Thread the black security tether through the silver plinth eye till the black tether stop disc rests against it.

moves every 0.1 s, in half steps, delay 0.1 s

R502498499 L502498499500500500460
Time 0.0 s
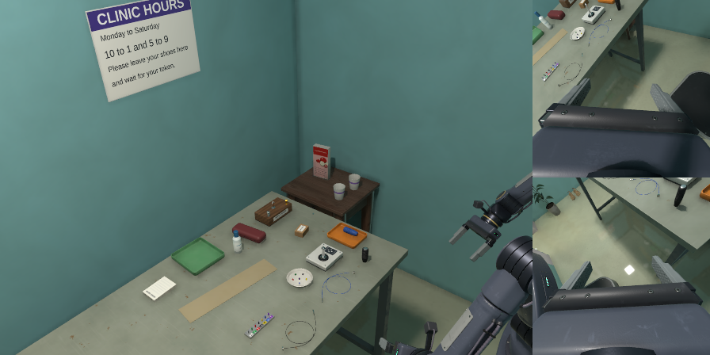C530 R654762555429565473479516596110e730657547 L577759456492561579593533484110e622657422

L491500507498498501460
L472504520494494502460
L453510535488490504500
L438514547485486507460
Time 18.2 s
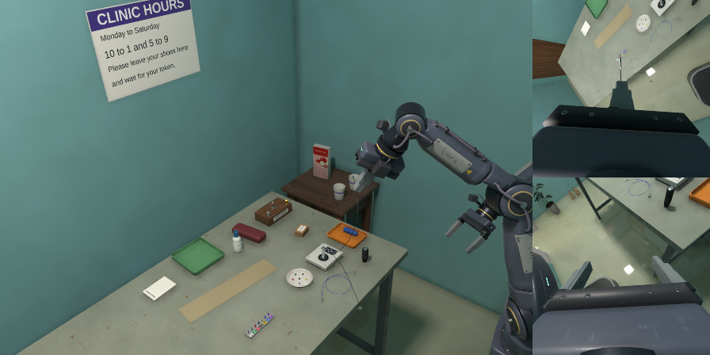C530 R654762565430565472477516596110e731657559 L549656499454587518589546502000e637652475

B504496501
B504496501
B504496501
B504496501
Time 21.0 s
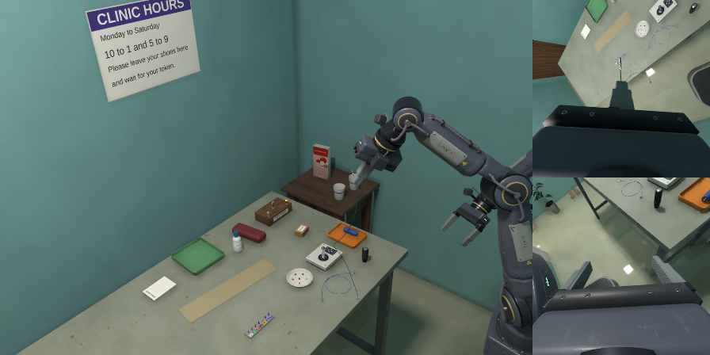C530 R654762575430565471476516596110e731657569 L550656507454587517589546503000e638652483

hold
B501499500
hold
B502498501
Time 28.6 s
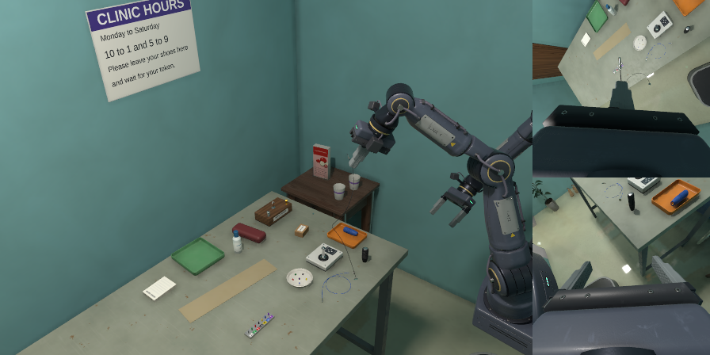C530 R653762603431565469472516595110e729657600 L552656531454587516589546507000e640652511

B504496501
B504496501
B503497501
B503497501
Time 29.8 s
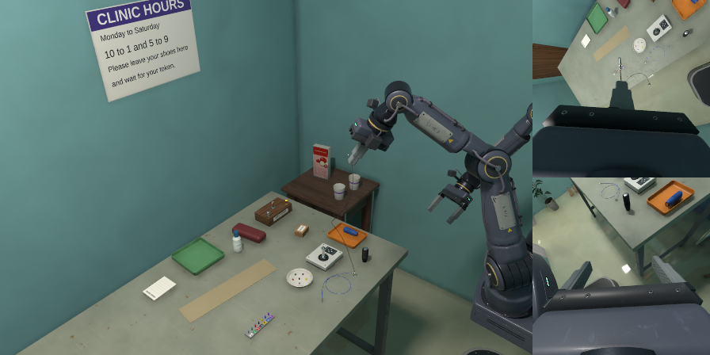C530 R652762608431565468471516594110e729657606 L552656535453587515589546507000e641652516

B502498501
hold
hold
B501499500
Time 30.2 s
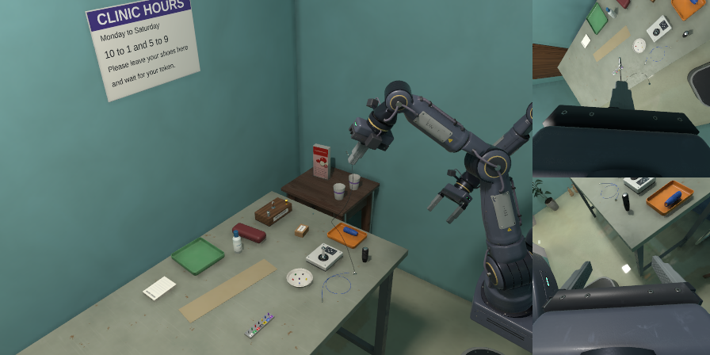C530 R652762609431565468471516594110e729657607 L552656536453587515589546507000e641652517

hold
hold
B501499500
B503497501
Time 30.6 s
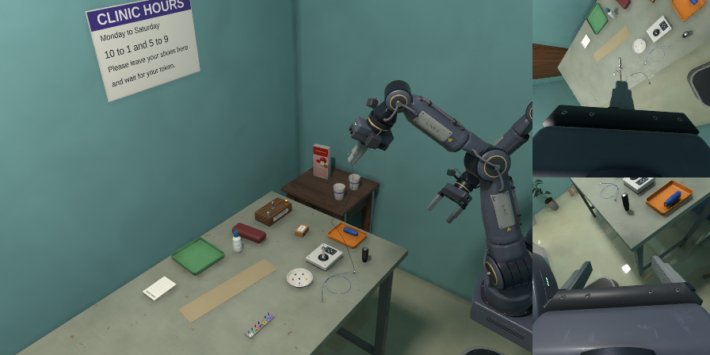C530 R652762609431565468471516594110e729657607 L552656536453587515589546507000e641652517

B504496501
B503497501
hold
hold
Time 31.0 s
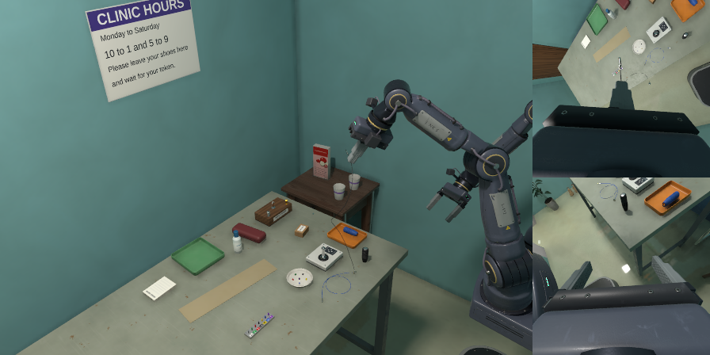C530 R652762611432565468471516594110e729657609 L552656538453587515588546508000e641652519

B501499500
hold
hold
B501499500
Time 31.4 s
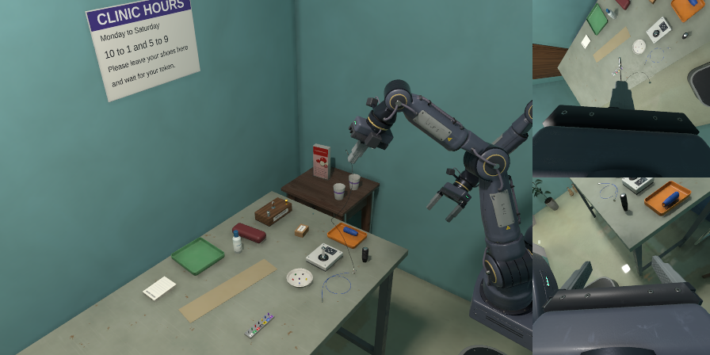C530 R652762611432565468471516594110e729657609 L552656538453587515589546508000e641652519

B502498500
B502498501
B502498501
B503497501
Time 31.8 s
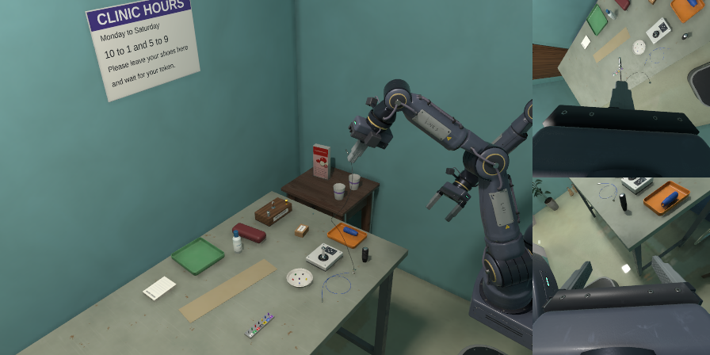C530 R652762612432565468471516594110e729657610 L552656539453587515588546508000e641652520

hold
B503497501
B503497501
B504496501
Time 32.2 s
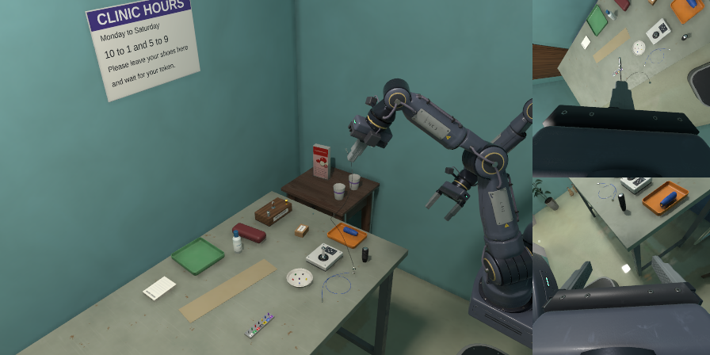C530 R652762613432565468471516594110e729657612 L552656540453587515588546508000e641652522

B503497500
B504497501
B503497501
B504496501
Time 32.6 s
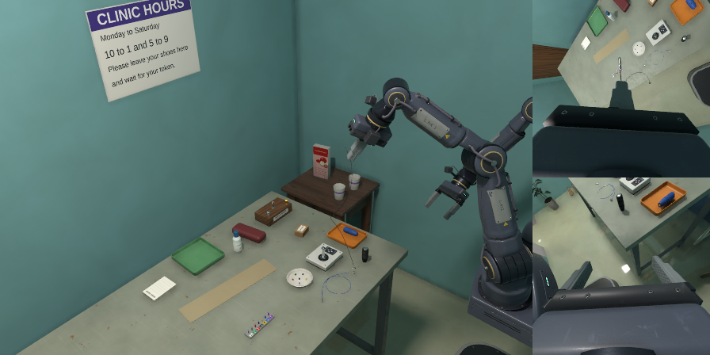C530 R652762615432565467470516594110e728657614 L552656541453587515588546508000e641652523

B504496501
B504496501
B504496501
B504496501
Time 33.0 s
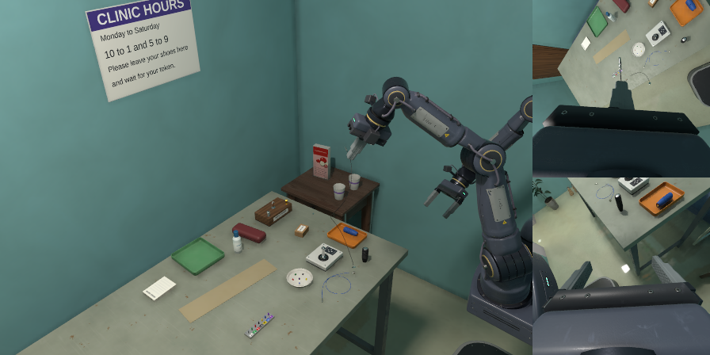C530 R651762617432565467470516594110e728657616 L552656543453587515588546508000e641652525

B504496501
B504496501
B504496501
B504496501
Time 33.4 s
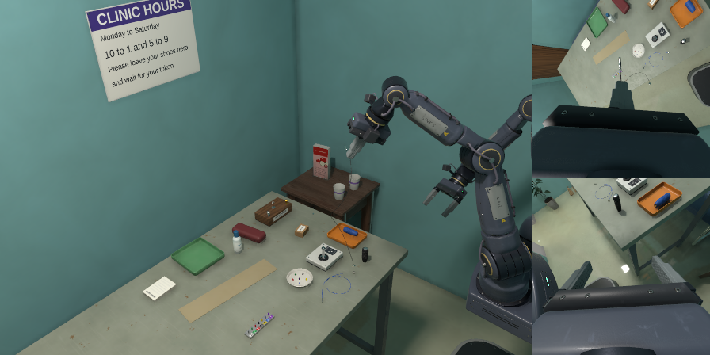C530 R651762619432565467470516594110e728657619 L552656545453587515588546509000e641652528

B504496501
B504496501
B504496501
B504496501
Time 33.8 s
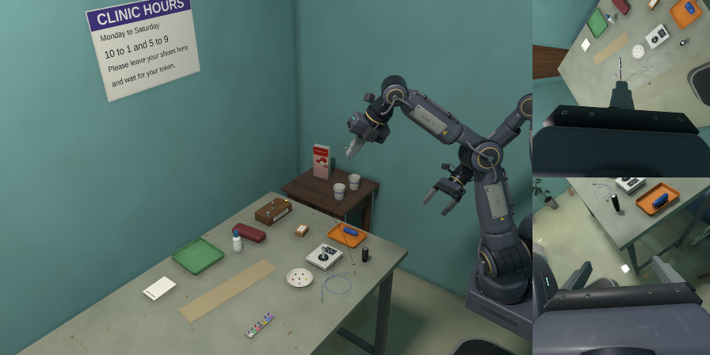C530 R651762621432565467470516594110e728657621 L552656547453587514588546509000e641652530

B504496501
B504496501
B503497501
B503497501
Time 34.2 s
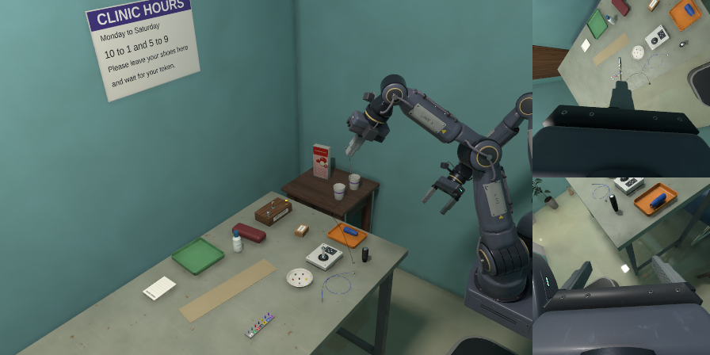C530 R651762623432565467469516594110e728657623 L552656549453587514588546509000e641652532

B503497501
B503497501
B503497501
hold
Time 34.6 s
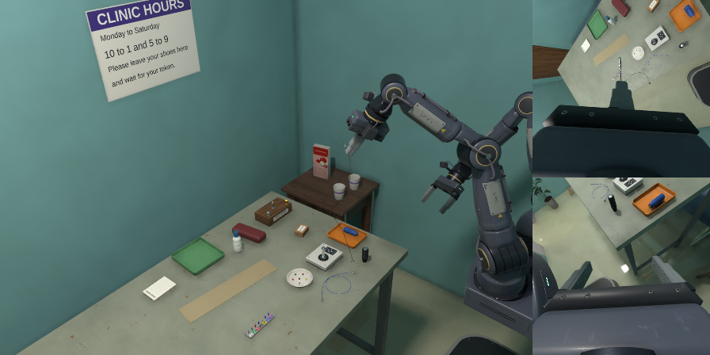C530 R651762625432565466469516594110e728657625 L552656550453587514588546509000e642652533

B502498500
hold
B502498501
hold
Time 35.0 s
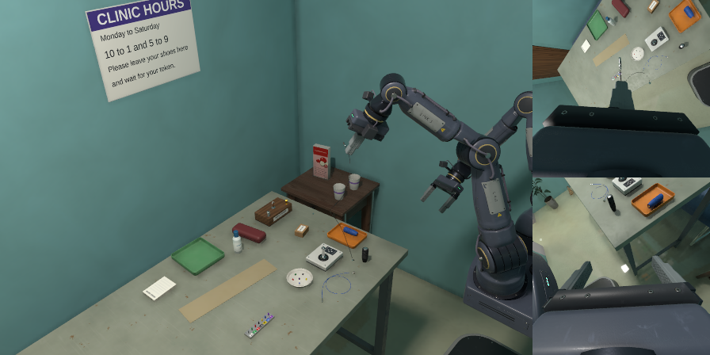C530 R651762626432565466469516594110e727657626 L552656551453587514588546509000e642652534

B502498501
hold
hold
hold
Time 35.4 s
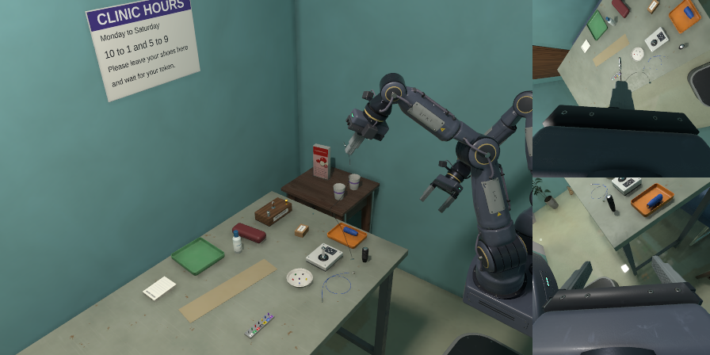C530 R650762627432565466469516594110e727657627 L552656552453587514588546510000e642652535

B501499500
B503497500
B504496501
B504496501
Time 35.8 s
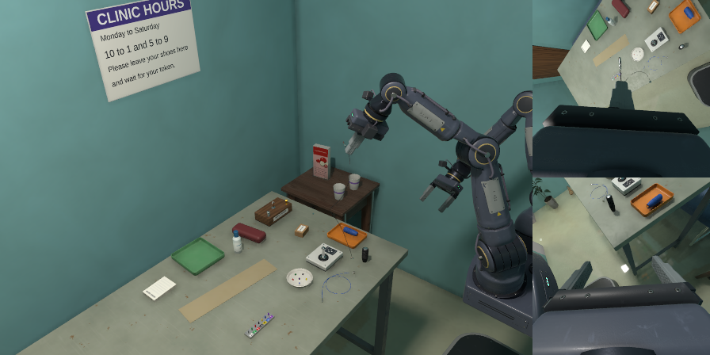C530 R650762627432565466469516594110e727657628 L552656552453587514588546510000e642652536

hold
hold
B501499500
hold
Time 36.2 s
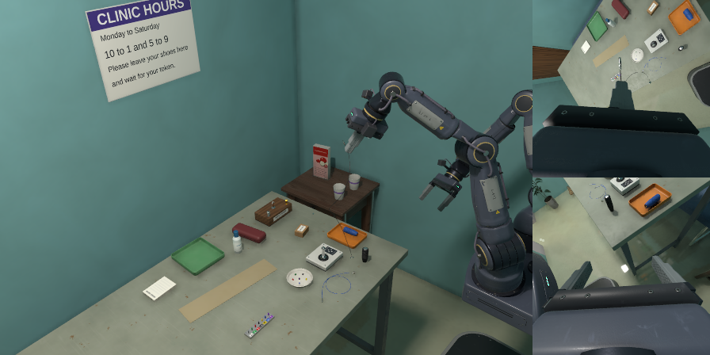C530 R650762629432565466469516594110e727657629 L552656553453587514588546510000e642652537

hold
B501499501
hold
B502498501
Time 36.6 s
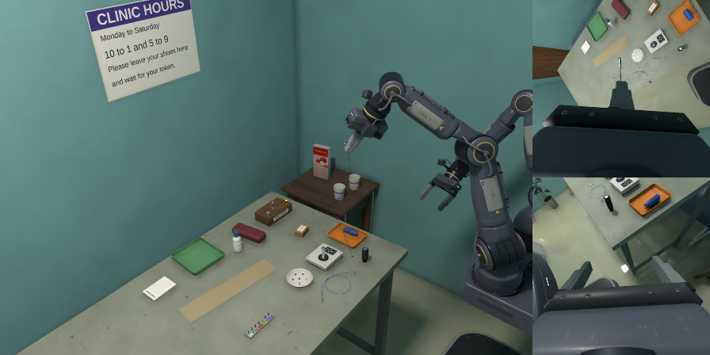C530 R650762629432565466469516594110e727657630 L552656553453587514588546510000e642652537

hold
B503498500
B503498500
B503497501
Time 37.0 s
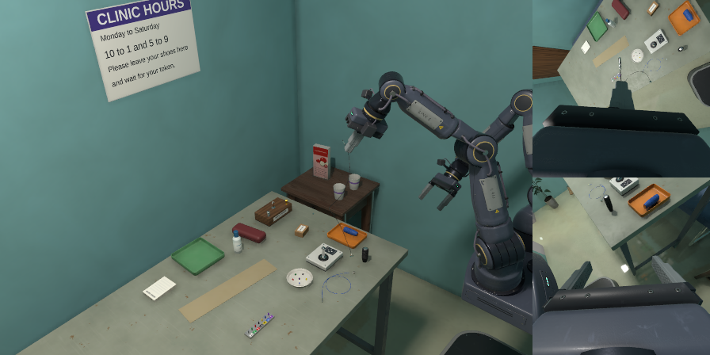C530 R650762630432565466469516594110e727657631 L552656554453587514588546510000e642652539

B502497501
B503497501
B503497501
B504496501
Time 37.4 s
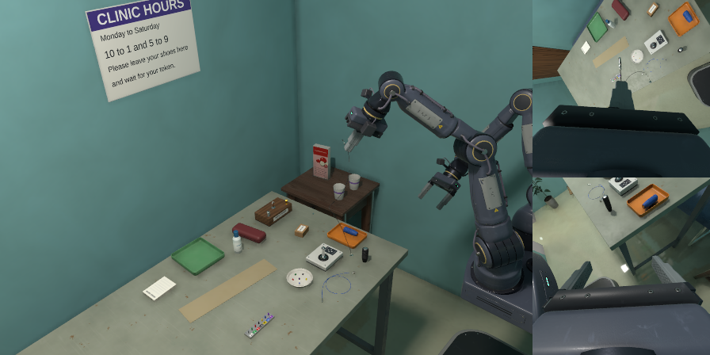C530 R650762632433565466468516593110e727657633 L552656556453587514588546510000e642652540

B504496501
B504496501
B503496501
B503496501
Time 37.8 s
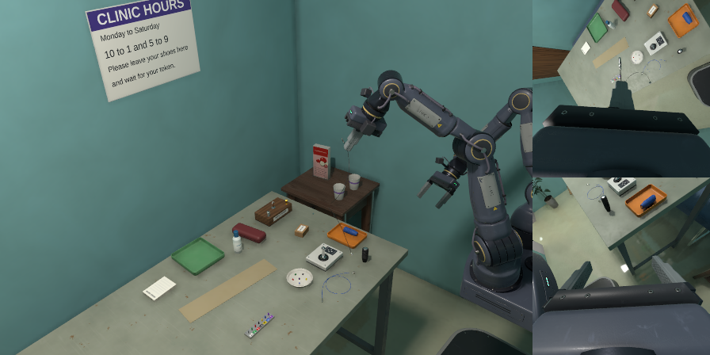C530 R650762634433565465468516593110e727657635 L552656558453587514588546511000e642652542

B504496501
B505496501
B504496501
B504496501
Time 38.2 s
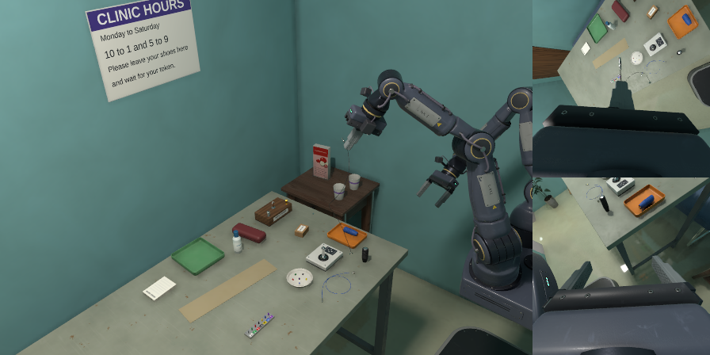C530 R650762636433565465468516593110e726657637 L552656560453587513588546511000e642652544

B504496501
B504496501
B504496501
B504496501
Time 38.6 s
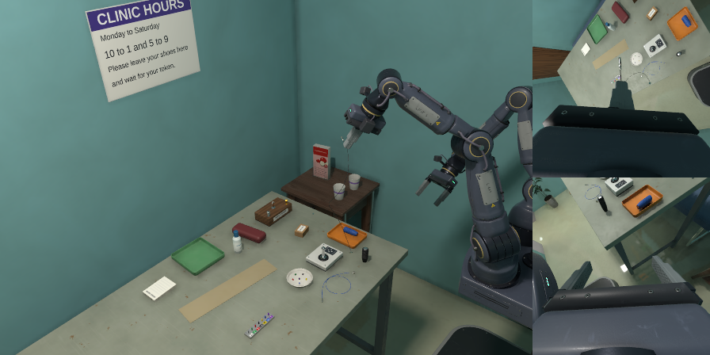C530 R649762638433565465467516593110e726657640 L552656561453587513588546511000e642652546

B504496501
B504496501
B504497501
B504497501
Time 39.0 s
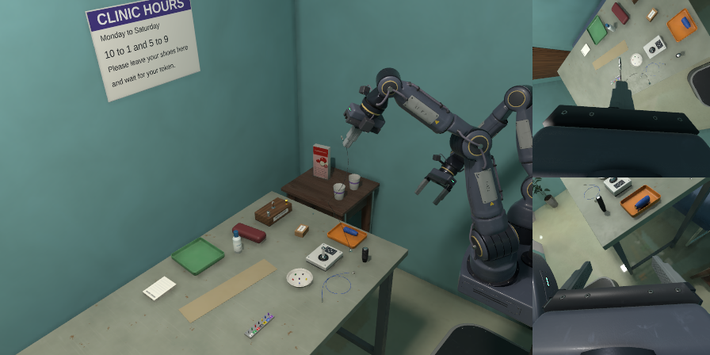C530 R649762640433565465467516593110e726657642 L552656563453587513588546511000e642652548

B503497501
B503496501
B503497501
B503497501
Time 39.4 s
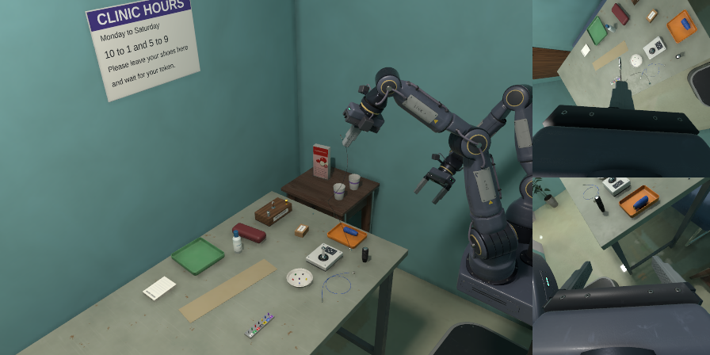C530 R649762642433565465467516593110e726657644 L552656565453587513588546512000e642652550

B503497501
B503497501
B502498500
B502498500
